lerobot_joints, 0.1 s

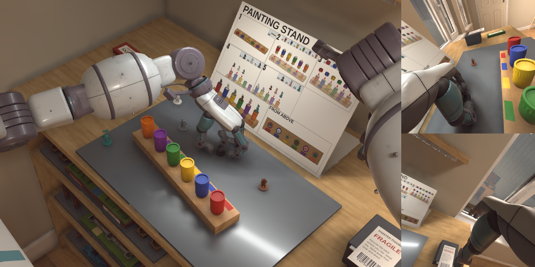R joints 105 55 -92 115 54 -74 72, 705 -207 400, 12 1 -99, 99 -10 12, 119, tips 21 -14 152, 30 130 154, 6 130 155. L joints 42 30 -28 74 76 -75 -46, 701 208 11, -17 -13 -98, -48 88 -4, 20, tips 24 -30 133, 25 -87 135, 9 -55 93. Torso joints 560. Camera 55 -473 997, 46 55 -70, 76 -64 0
{"right_j1.pos": 105.5, "right_j2.pos": 55.1, "right_j3.pos": -91.5, "right_j4.pos": 115.4, "right_j5.pos": 54.4, "right_j6.pos": -74.4, "right_j7.pos": 71.7, "right_grip.pos": 100, "right_thumb_x.pos": 21.3, "right_thumb_y.pos": -13.6, "right_thumb_z.pos": 151.9, "right_index_x.pos": 29.9, "right_index_y.pos": 129.6, "right_index_z.pos": 153.6, "right_middle_x.pos": 5.8, "right_middle_y.pos": 130.3, "right_middle_z.pos": 154.5, "left_j1.pos": 41.7, "left_j2.pos": 30.3, "left_j3.pos": -28.1, "left_j4.pos": 74.0, "left_j5.pos": 75.5, "left_j6.pos": -75.2, "left_j7.pos": -46.4, "left_grip.pos": 17, "left_thumb_x.pos": 24.1, "left_thumb_y.pos": -29.9, "left_thumb_z.pos": 133.3, "left_index_x.pos": 25.2, "left_index_y.pos": -86.7, "left_index_z.pos": 135.2, "left_middle_x.pos": 8.5, "left_middle_y.pos": -54.6, "left_middle_z.pos": 92.8, "t1.pos": 560.5}

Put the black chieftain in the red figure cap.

{"right_j1.pos": 105.5, "right_j2.pos": 55.1, "right_j3.pos": -91.5, "right_j4.pos": 115.4, "right_j5.pos": 54.4, "right_j6.pos": -74.3, "right_j7.pos": 71.7, "right_grip.pos": 100, "right_thumb_x.pos": 21.2, "right_thumb_y.pos": -13.5, "right_thumb_z.pos": 151.9, "right_index_x.pos": 30.0, "right_index_y.pos": 129.5, "right_index_z.pos": 153.6, "right_middle_x.pos": 5.7, "right_middle_y.pos": 130.2, "right_middle_z.pos": 154.5, "left_j1.pos": 41.6, "left_j2.pos": 30.1, "left_j3.pos": -28.2, "left_j4.pos": 73.5, "left_j5.pos": 75.4, "left_j6.pos": -74.9, "left_j7.pos": -46.9, "left_grip.pos": 17, "left_thumb_x.pos": 24.0, "left_thumb_y.pos": -29.8, "left_thumb_z.pos": 133.3, "left_index_x.pos": 24.7, "left_index_y.pos": -86.4, "left_index_z.pos": 134.7, "left_middle_x.pos": 8.6, "left_middle_y.pos": -54.6, "left_middle_z.pos": 92.9, "t1.pos": 560.5}
